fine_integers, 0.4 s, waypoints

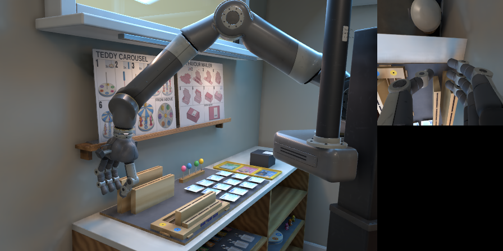R 339 611 123, 11 9 -99, 77 62 14, 30, tips 0 -27 175, 30 25 178, 0 26 178, -30 25 178. Base. Camera -671 697 478, 94 -30 -14, -30 -95 3
33896,61121,12264,13242,27728,1936,2959,0,-2709,17544,3034,2542,17808,0,2580,17802,-3034,2535,17756,0,0,0

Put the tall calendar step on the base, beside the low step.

34174,60634,9445,13302,27754,1941,2893,0,-2751,17529,3034,2581,17776,0,2606,17832,-3034,2521,17750,-6,0,-7
